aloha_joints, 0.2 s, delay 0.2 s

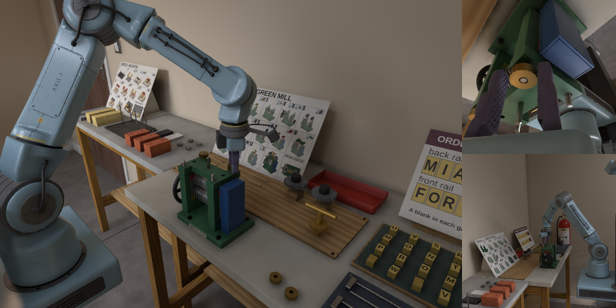R joints -11 30 -54 108 11 68 141, 463 -215 1030, 1 1 -100, -58 -81 -1, 33. Torso joints 517. Base. Camera 0 -670 1369, 64 64 -42, 71 -71 -1
[-0.195, 0.519, -0.946, 1.881, 0.190, 1.180, 2.466, 0.45, 0.517, 0.000, 0.000, 0.000]

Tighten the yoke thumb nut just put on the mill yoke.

[-0.012, 0.461, -0.668, 1.833, 0.047, 1.136, 1.717, 0.45, 0.517, 0.000, 0.000, 0.000]
